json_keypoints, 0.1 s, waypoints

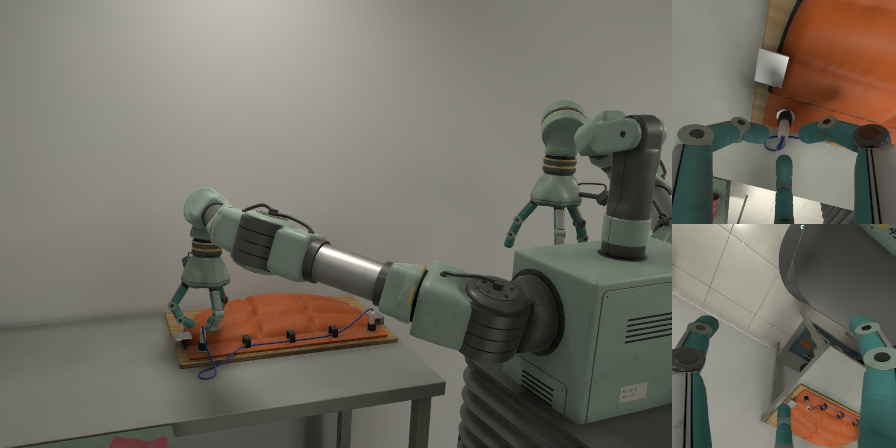R 295 -105 257, 0 0 -100, 0 100 0, 142, tips 0 -82 147, 71 41 147, -71 41 147. L 568 510 68, -8 7 -99, 66 -74 -11, 33, tips 0 25 133, 21 -13 132, -21 -12 133. Base. Camera -678 777 607, 89 -39 -24, -40 -92 3
{"right": {"points": [295.8, -104.9, 377.3, 295.4, -186.1, 257.4, 295.5, -24.0, 257.2], "thumb": [0.0, -81.8, 146.7], "index": [70.7, 40.8, 146.7], "middle": [-70.7, 40.8, 146.7]}, "left": {"points": [577.2, 500.8, 187.3, 585.1, 489.7, 65.1, 549.9, 529.4, 70.9], "thumb": [0.0, 24.8, 132.5], "index": [21.3, -12.5, 132.5], "middle": [-21.5, -12.2, 132.9]}, "base": [0.0, 0.0, 0.000]}

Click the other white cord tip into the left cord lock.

{"right": {"points": [295.3, -105.9, 377.2, 295.1, -186.9, 257.2, 295.2, -24.8, 257.2]}, "left": {"points": [542.8, 503.5, 266.0, 563.9, 477.9, 142.3, 504.5, 544.6, 150.9], "thumb": [0.0, 42.8, 145.5], "index": [37.7, -21.7, 145.9], "middle": [-37.5, -21.2, 145.9]}, "base": [0.0, -0.2, 0.000]}
